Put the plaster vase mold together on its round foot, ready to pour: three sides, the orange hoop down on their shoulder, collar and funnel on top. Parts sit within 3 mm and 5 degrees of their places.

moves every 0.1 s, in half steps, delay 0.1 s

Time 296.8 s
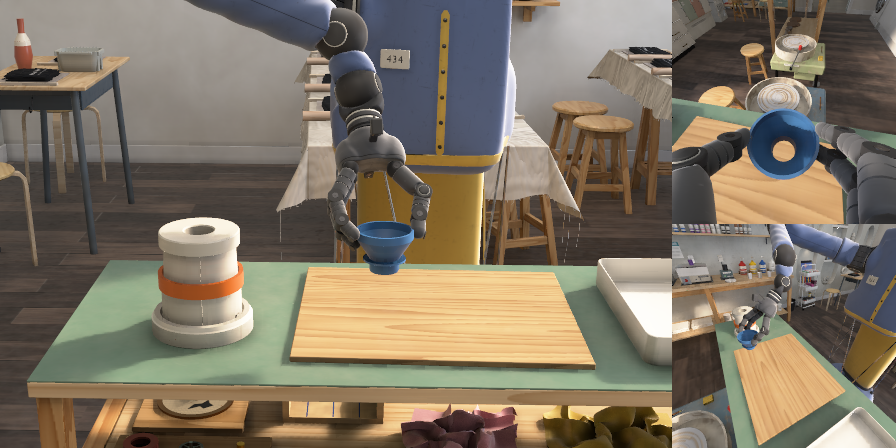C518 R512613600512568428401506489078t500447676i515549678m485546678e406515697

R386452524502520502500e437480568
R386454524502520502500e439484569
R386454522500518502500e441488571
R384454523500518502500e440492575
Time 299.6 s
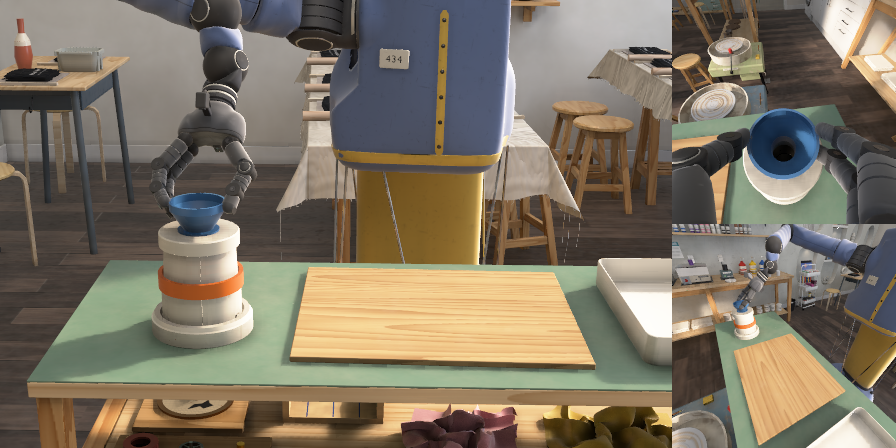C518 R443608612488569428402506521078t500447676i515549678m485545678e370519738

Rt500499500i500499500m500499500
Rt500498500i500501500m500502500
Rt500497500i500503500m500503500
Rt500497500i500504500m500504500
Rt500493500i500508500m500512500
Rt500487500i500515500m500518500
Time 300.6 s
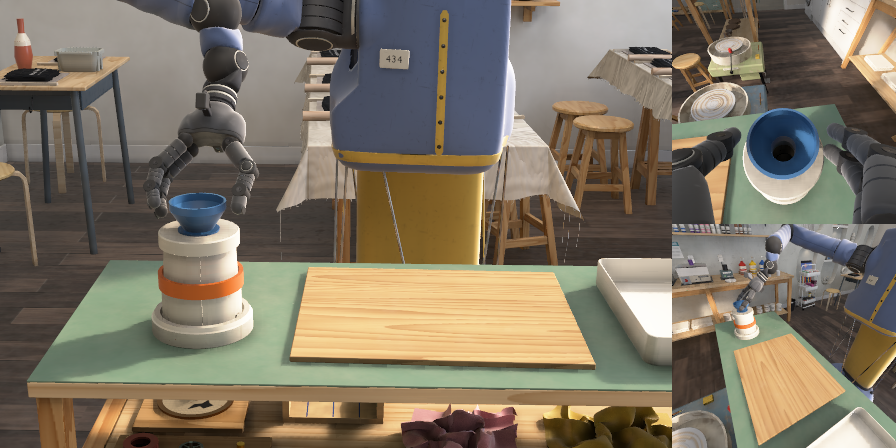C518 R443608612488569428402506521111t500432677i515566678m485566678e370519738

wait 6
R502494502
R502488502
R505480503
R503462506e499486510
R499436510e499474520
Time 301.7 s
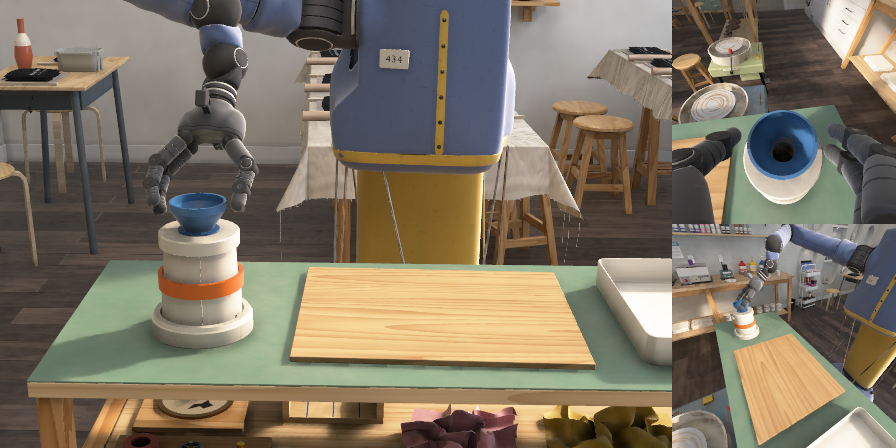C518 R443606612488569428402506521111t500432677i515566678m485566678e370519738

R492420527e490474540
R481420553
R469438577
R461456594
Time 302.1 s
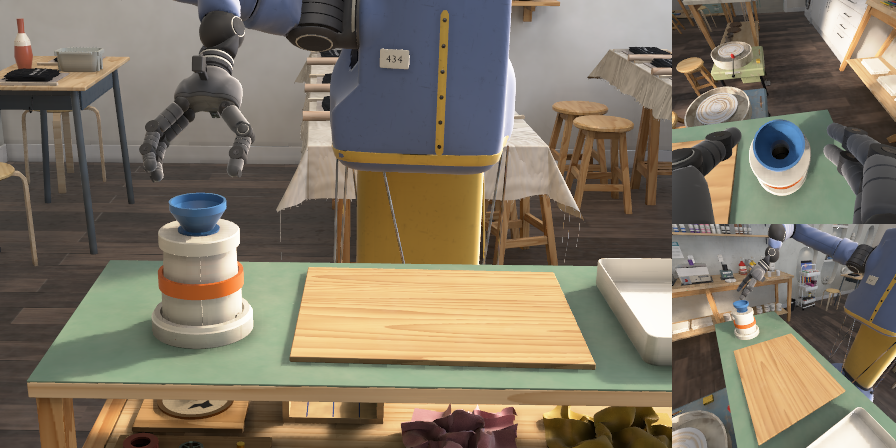C518 R441592618488569428402506521111t500432677i515566678m485566678e368513746

R461472596e459524597
R466480588
R476484570
R484490547
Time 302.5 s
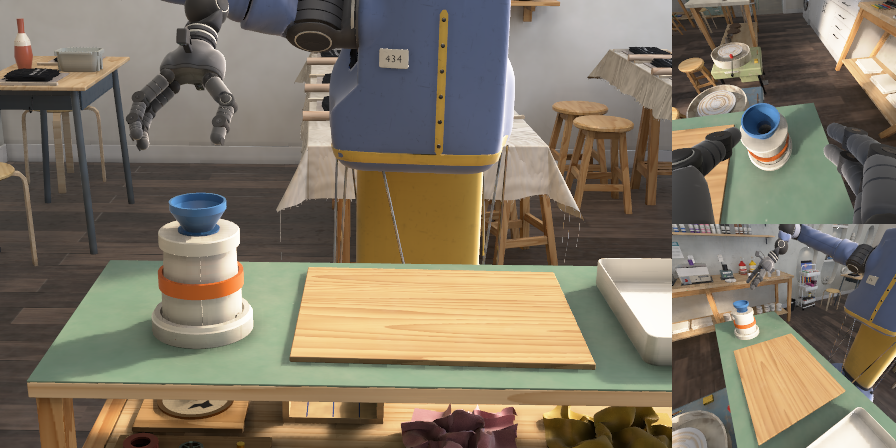C518 R432585636489568428402506521111t500432677i515566678m485566678e359517765

R491494525
hold
hold
hold
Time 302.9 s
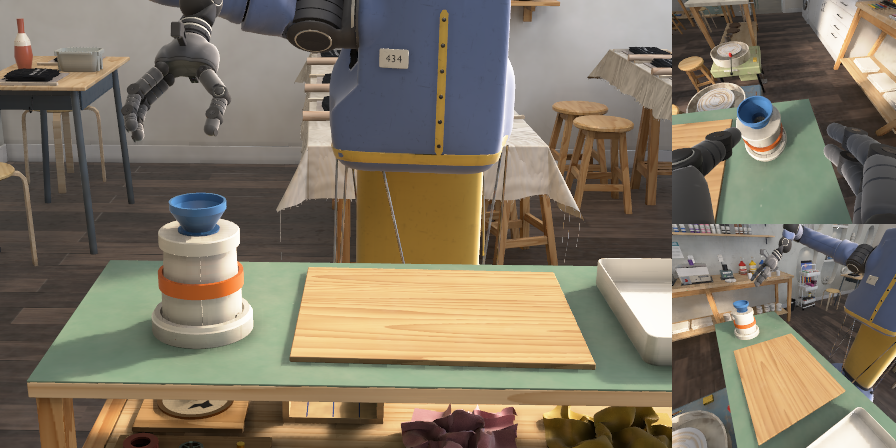C518 R430584643489569428402506521111t500432677i515566678m485566678e357520772

hold
R503496504
R501496504
hold
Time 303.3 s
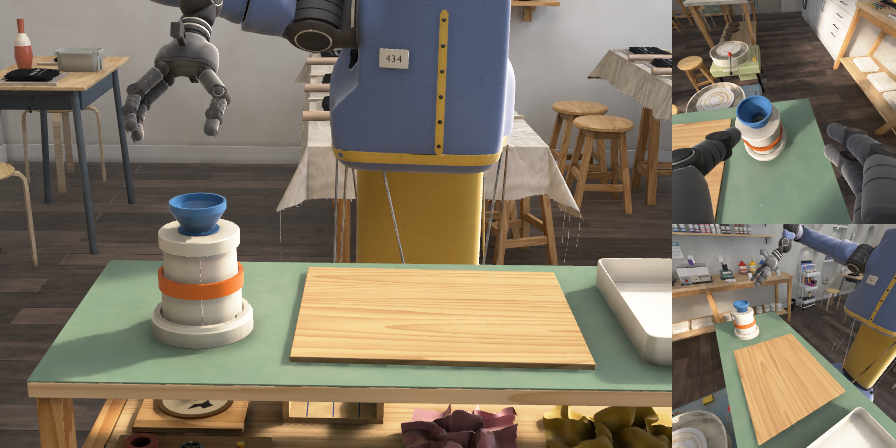C518 R429584643488569428402506521111t500432677i515566678m485566678e357520772

hold
hold
hold
hold
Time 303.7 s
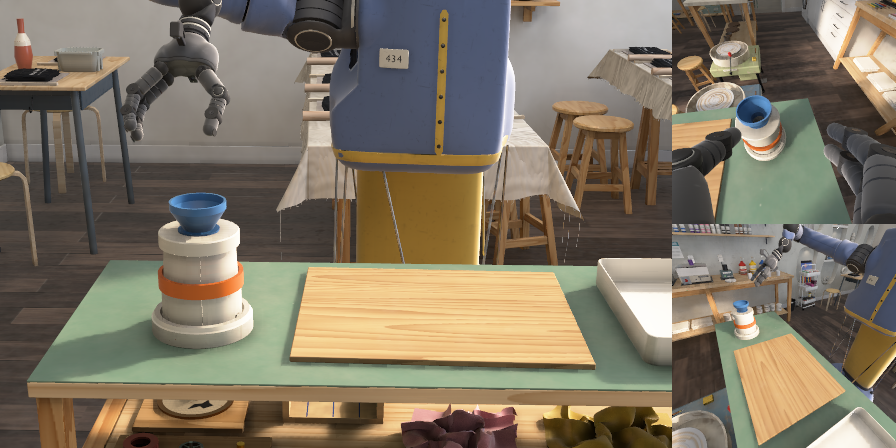C518 R429584643488569428402506521111t500432677i515566678m485566678e357520772

hold
hold
hold
hold
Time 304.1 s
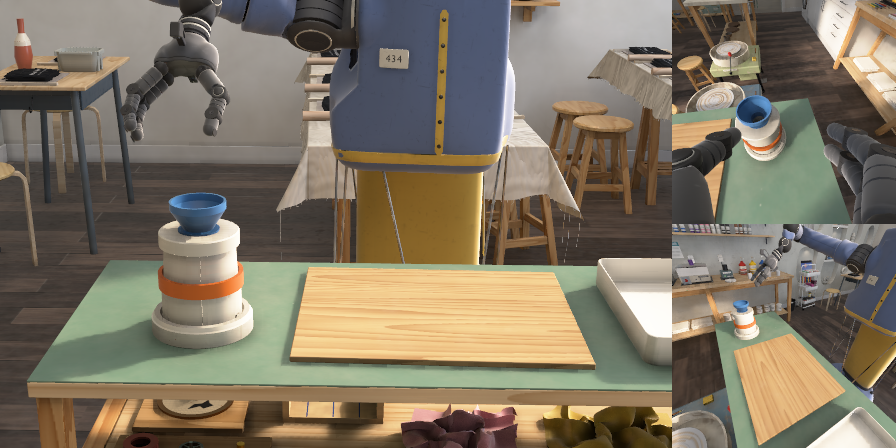C518 R429584643488569428402506521111t500432677i515566678m485566678e357520772

done
